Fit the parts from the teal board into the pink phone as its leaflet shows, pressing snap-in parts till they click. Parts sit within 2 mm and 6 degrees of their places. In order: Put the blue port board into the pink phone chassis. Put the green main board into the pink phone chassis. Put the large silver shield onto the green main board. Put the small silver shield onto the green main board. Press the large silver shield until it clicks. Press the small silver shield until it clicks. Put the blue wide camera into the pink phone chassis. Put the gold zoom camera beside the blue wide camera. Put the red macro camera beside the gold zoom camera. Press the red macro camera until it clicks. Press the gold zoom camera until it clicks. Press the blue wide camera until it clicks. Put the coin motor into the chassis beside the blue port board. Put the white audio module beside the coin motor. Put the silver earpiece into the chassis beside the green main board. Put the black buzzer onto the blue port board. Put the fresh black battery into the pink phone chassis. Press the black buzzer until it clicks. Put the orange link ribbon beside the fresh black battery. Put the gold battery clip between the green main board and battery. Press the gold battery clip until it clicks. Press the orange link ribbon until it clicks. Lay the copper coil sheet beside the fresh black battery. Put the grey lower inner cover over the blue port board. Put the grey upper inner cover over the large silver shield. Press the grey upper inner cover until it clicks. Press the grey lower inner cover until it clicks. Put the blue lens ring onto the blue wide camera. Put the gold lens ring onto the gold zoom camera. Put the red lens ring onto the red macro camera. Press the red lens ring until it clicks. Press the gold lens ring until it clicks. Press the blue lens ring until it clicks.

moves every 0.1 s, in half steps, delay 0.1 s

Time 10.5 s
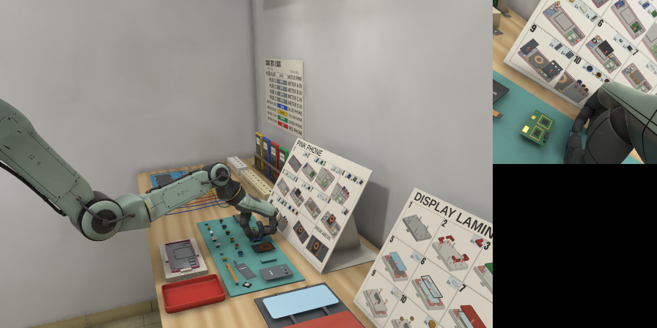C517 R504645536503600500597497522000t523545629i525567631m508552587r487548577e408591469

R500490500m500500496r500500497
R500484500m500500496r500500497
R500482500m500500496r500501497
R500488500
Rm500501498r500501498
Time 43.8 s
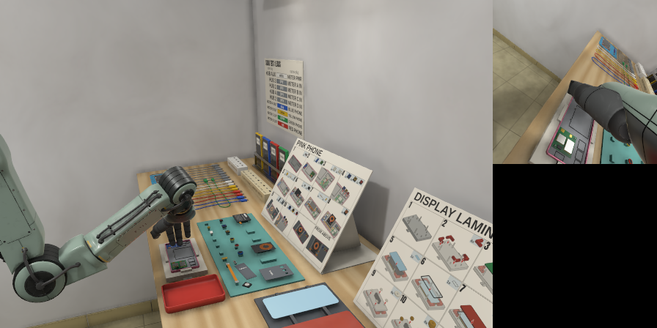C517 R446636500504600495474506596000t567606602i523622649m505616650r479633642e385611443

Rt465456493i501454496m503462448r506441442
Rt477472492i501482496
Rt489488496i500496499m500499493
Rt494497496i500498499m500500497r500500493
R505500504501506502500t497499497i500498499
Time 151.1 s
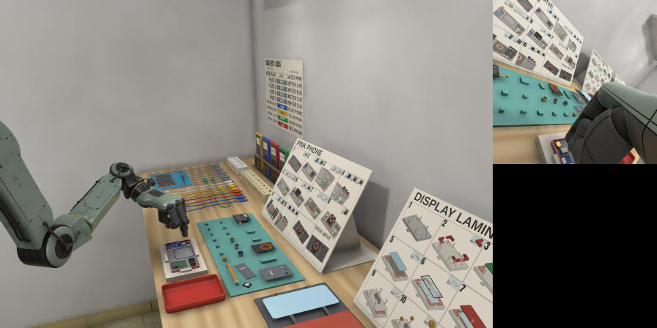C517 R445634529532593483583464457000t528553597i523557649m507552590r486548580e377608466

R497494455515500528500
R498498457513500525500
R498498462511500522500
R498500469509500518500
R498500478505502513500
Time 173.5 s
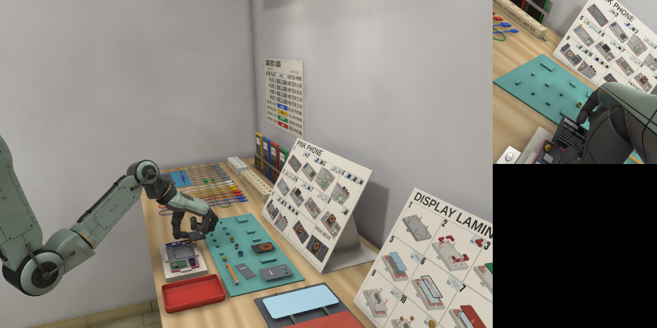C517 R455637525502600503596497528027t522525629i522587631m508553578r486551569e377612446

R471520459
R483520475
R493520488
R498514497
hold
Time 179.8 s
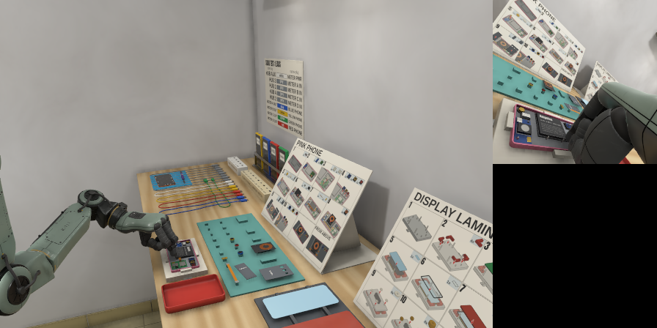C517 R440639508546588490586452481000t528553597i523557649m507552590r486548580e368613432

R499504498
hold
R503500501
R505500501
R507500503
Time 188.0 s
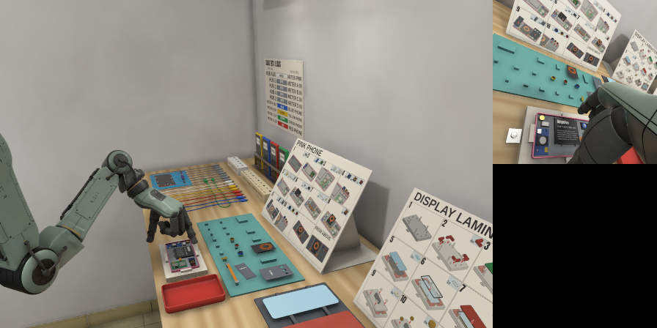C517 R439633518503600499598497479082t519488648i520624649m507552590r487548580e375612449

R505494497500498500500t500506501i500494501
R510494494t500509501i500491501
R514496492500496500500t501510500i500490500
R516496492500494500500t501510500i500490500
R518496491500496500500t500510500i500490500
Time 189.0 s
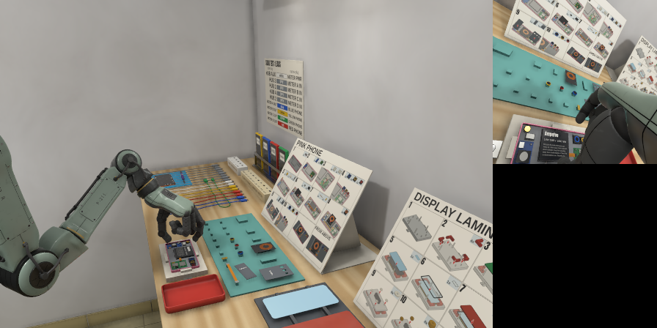C517 R449631513502600499599498487038t520517641i520594639m507552590r487548580e376612448

R534498482501490497500t502506491i502491494
R535500481500490500500t501507495i501491498
R538500482500490500500t501510497i501490500
R538500482500490500500t500509499i501490500
R538500482499490498500i500495500
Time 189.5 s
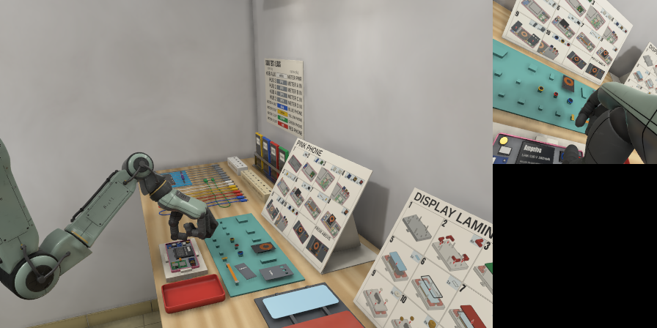C517 R459631508502600500600498497018t522529629i523579631m507552589r487548580e377612446

R538500482501490497500t500506500i501495500
R537502480502490499500t500507500
R537504480500490500500t500497499i500498499r500500499
R536506483499490498500t500499499i500495498m500500497r500500497
R533508485501492497500t500499500i500499500m501500500r500500499
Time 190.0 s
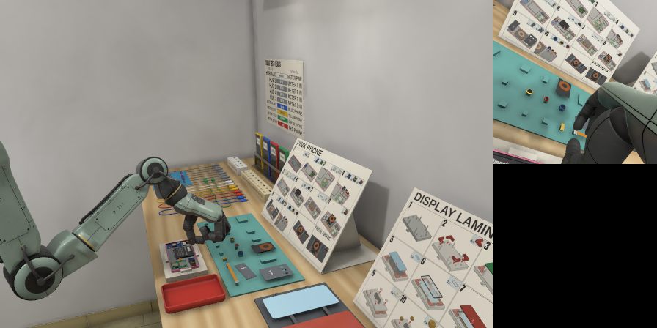C517 R469631503502600500600498507009t522535628i524573630m508552589r486548580e379612445

R528508485502492499500t500503501m500500501r500500501
R527510486500492500500t500504501
R525512487499492498500t500505500
R522514489499494498500t500501499i500498499m500500499r500500499
R517518490500494500500t500501500i500501500m500501500r500501500
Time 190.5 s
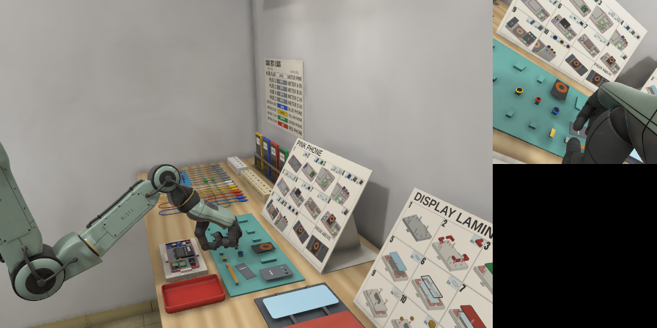C517 R477634499503600500599498515004t522539629i524572631m508552589r486548580e381611445

R512518493502494499500t500501500i500501500m500500501r500501500
R510516494502496499500m500500501r500500501
R507516496500496500500
R505514497500496500500
R503514498500496500500
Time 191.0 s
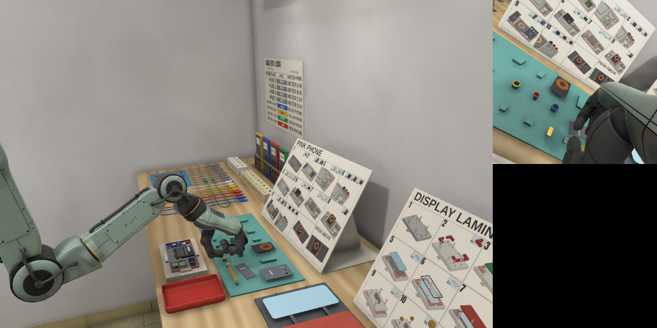C517 R480639498502600501598498520004t522540629i524573631m508552590r487548580e382611444

R502512499
R500510500499498498500
R500506500
R500502500500498500500
hold
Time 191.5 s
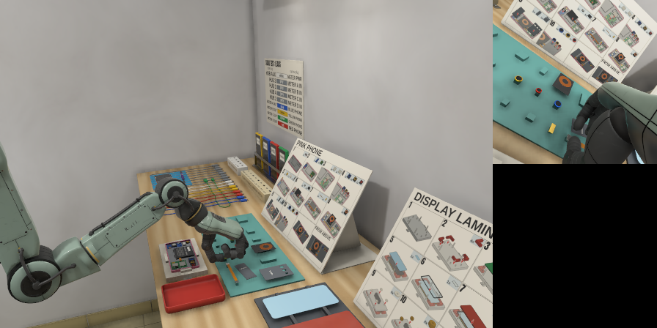C517 R480642498503600500597497522004t522540629i524573631m508552590r487548580e381612443

hold
R501508502
R501516502
R498516501
R497514499
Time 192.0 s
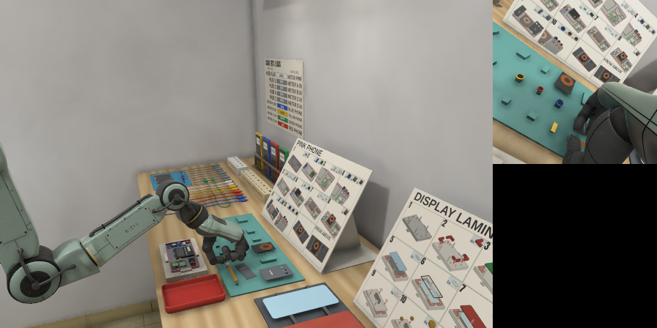C517 R481644498502600500597498523004t522540629i524573631m508552590r487548580e381612443

hold
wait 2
Rt500503500i500497500
Rt500505500i500495500
hold
Rt500504500i501495500
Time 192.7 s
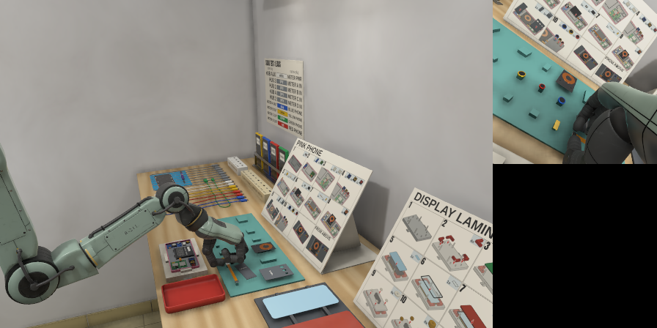C517 R480645498502600500597498523000t522542629i524570631m508552590r487548580e380612443

Rt500503500i501495500
Rt500500499i500499499r500500499
Rt500502497i500497497m500500498r500500497
Rt501503497m500500496r500500496
R502498499t501504498i501496498r500500496
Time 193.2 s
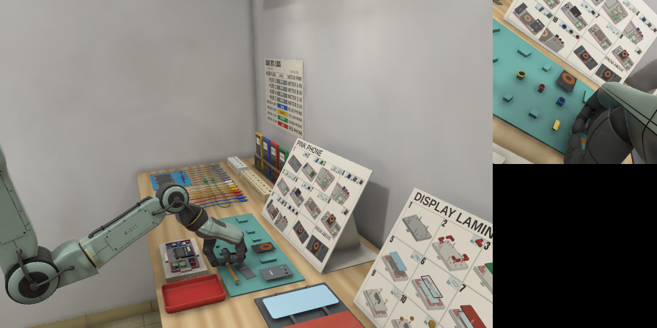C517 R480645498502600500597498523000t522544629i524568631m508552589r487548579e380612443

R500492500m500500496r500500496
R500486500m500500496r500500497
R500482500m500500496r500500497
R500486500m500500496r500501497
hold
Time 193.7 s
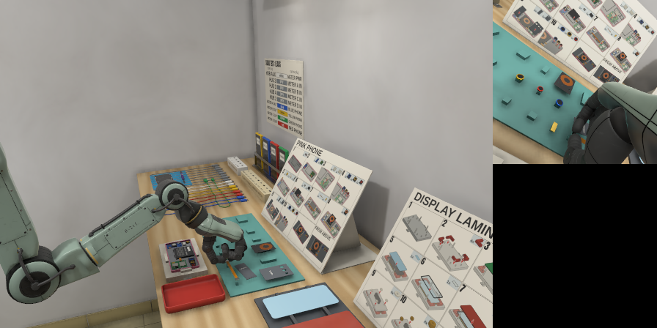C517 R480643498503600500597497523000t522544629i525567631m508552582r487549573e380612443

Rm500501497r500501498
hold
Rr500501498
R497494502
R491484505
R478480513
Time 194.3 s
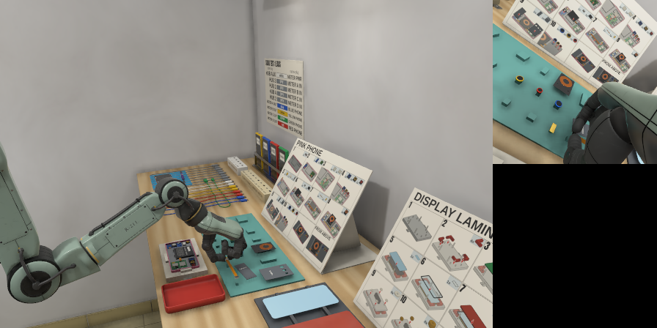C517 R480641498502600500597497523000t522544629i525567631m508553578r486550569e381612443

R462482523
R447486532498502501500
R434490537
R423494543499502503500
R421498547499504503500
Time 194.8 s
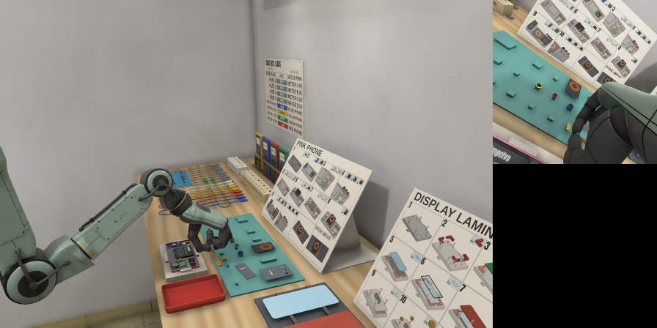C517 R468637505503600500598498522000t522544629i525567631m508553578r486551569e377612443

R419502548
R421502547499502503500
R426504544498502504500
R435508539
R447514532499502503500
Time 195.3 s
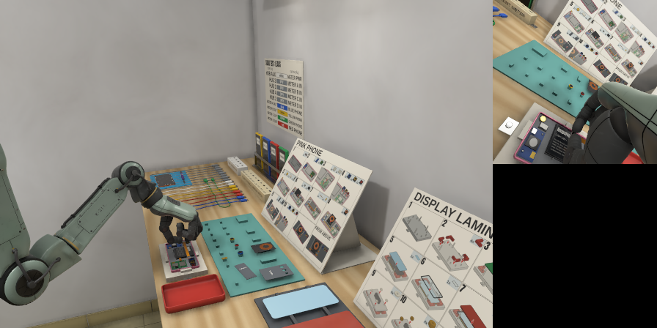C517 R446637518502600498598499519000t523544629i525567631m508553578r486551569e373612442

R459518525
R473520516
R486520508
R495516503
hold
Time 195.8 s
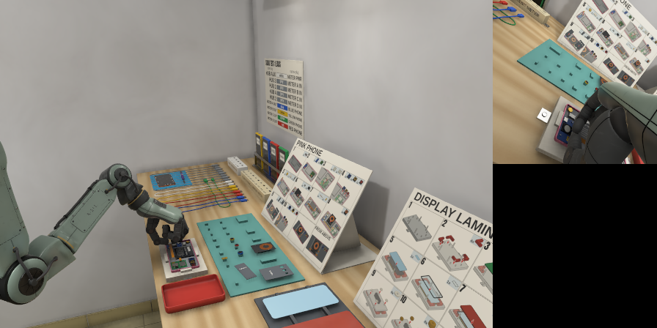C517 R436642524501600498598500518000t523544629i525567631m508553578r486551569e371612442

hold
R500500500
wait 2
R500502500499500503500
hold
R500502500501500502500
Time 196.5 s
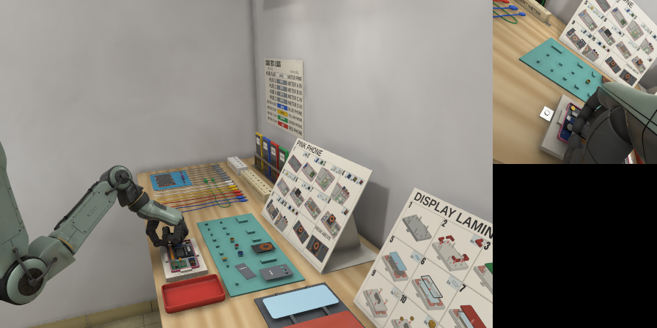C517 R436643524500600498598501518000t523544629i525567631m508553578r486551569e371612442

Rt500502499i500498499
Rt500499500i500499500
Ri500501500
R500502500t500499500
Rt500499500i500503500m500500501r500500501
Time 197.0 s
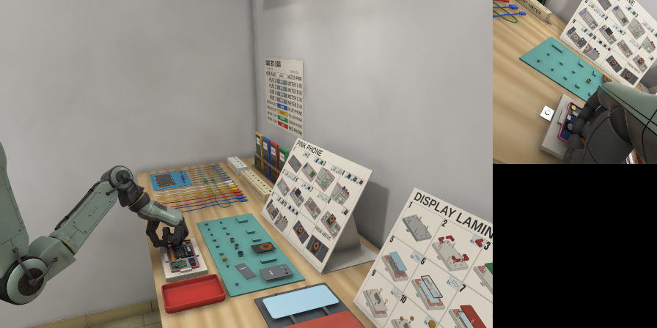C517 R436643524499600498598501518000t522543629i525567631m508553578r486551569e372612442

Rm500499505r500499505
R500496500m500499506r500499506
R500492500m500500505r500499505
R499488498m500500504r500499504
R500484496m500500504r500499504
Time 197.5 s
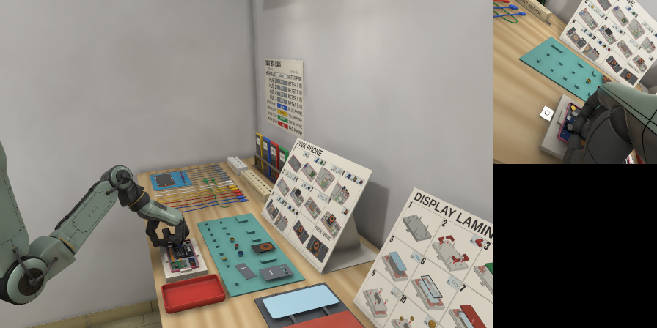C517 R436643524499600498598501518000t522542629i525570631m508552584r487549575e372612442

R501480495m500500504
R501480495r500500502
R501486497
Rm500500501r500500501
R500498500
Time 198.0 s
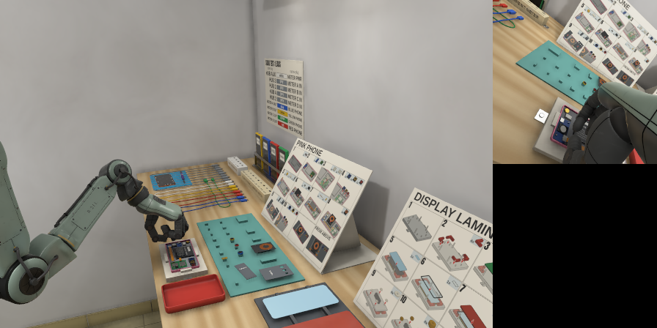C517 R436638523499600498598501518000t522542629i525570631m508552589r487548579e372612442

hold
hold
R513498495t500497500i499504500
R528496488t500496500
R543494482502498499500
R555496479501498497500
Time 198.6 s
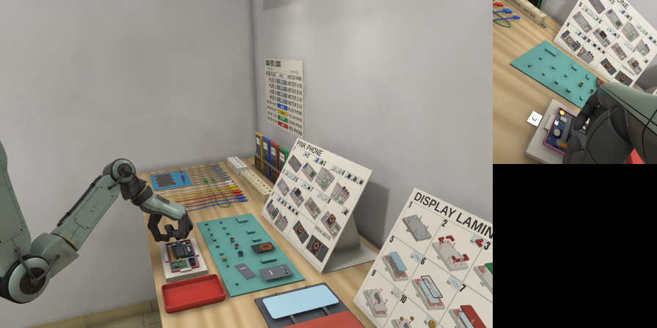C517 R440637521499600498598502518005t522539629i524574631m508552590r487548580e372612443

R568498473501498497500
R581498468501498497500
R584500466502496496500
R584502466
R578504467501498497500
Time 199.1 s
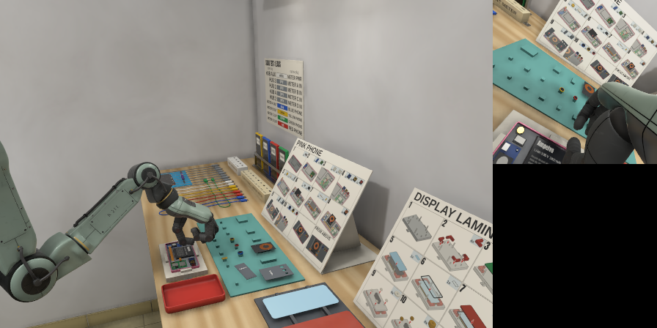C517 R461637513500600500598500521006t522538629i524574631m508552590r487548580e376612444

R567506472501498497500
R554512477502498496500
R541516483
R526518489
R515516493501498497500
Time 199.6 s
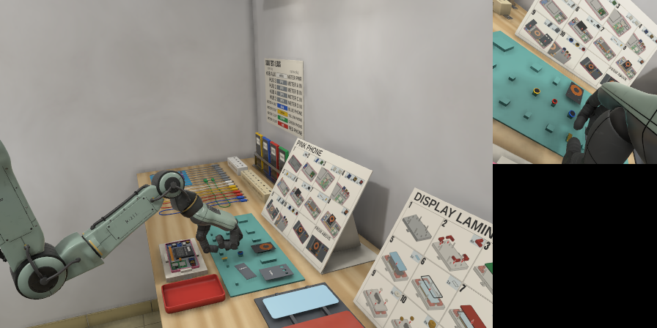C517 R477640506501600501597498523006t522538629i524574631m508552590r487548580e382611446

R506510499
R500504500499500498500
hold
hold
R500508500
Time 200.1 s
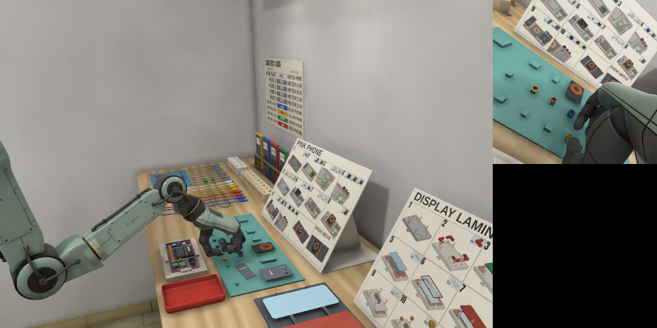C517 R478642506503600501597497524006t522538629i524574631m508552590r487548580e382611446

R500514500
R500516500
R500514500
hold
R500502500
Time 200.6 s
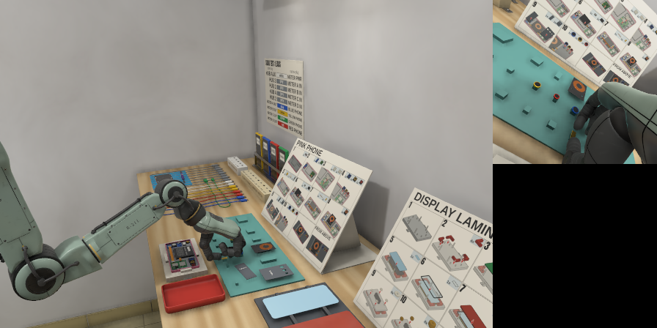C517 R478645506502600500597497524006t522538629i524574631m508552590r487548580e381611445

Rt500504500i500498500
Rt500507500i501495500
hold
Ri501495500
Rt500499499i500498499
Rt500500498i500497498m500500497r500500497
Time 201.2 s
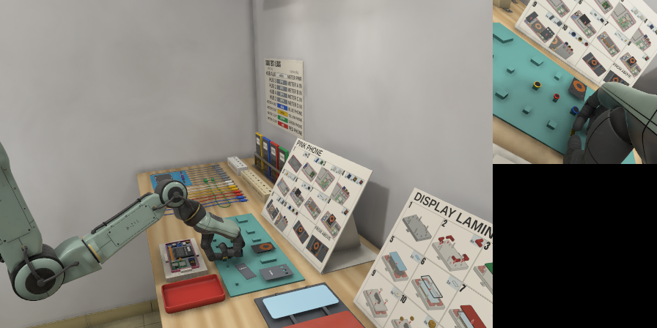C517 R478645506503600501597497524000t522543630i525571632m508552590r487548580e381611445

Rt500503498i500496498m500499496r500500496
R500496500i500497499
R500490500m500500496r500501497
R500484500t501503499
R499482498r500501498
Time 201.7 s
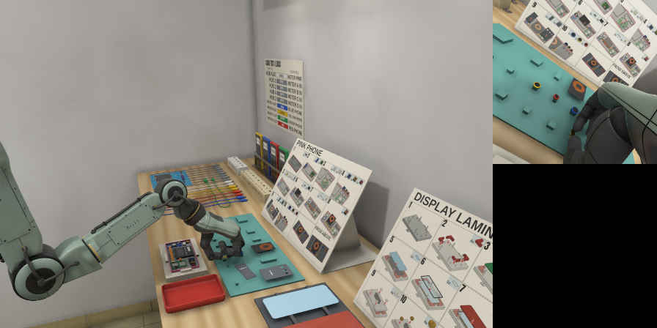C517 R478644506503600501597497524000t522542629i524570631m508552585r487549575e381611445

R499488498
hold
hold
hold
R494488501
R486478499499502503500
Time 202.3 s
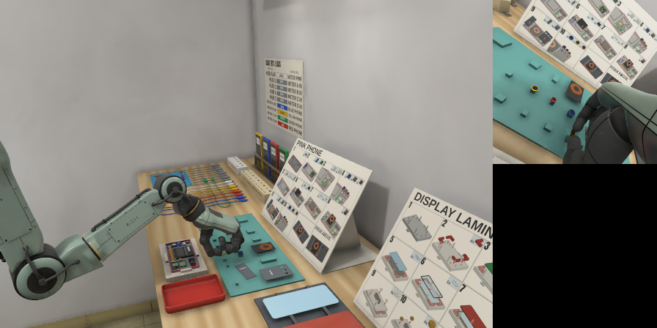C517 R478642506503600501597497524001t522542629i524570631m508552583r487550573e382611445

R466478494
R448482494498502504500
R430490493497504507500
R421496493497504507500
R423502492497504507500
